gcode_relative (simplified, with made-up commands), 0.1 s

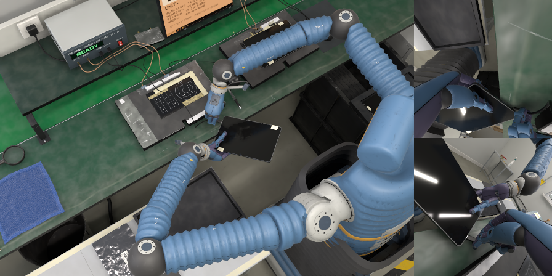R 606 229 19, 1 -2 -100, -60 80 -3, 0, tips 15 37 143, 16 53 142, 6 36 80, -9 32 63. L 522 245 18, 42 -88 -23, 60 8 80, 1, tips 11 -35 145, 24 -51 140, 11 -53 145, -9 -61 141. Camera -50 768 1678, 33 -25 -91, -54 -84 4

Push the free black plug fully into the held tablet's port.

T1 G91 G1 X0.0 Y0.0 Z0.0 A0.0 B0.0 C0.0 S0.3
T1 M100 (ring) 0.0 0.5 -1.3
T2 G91 G1 X0.0 Y0.0 Z0.0 A0.0 B0.0 C0.0 S0.0
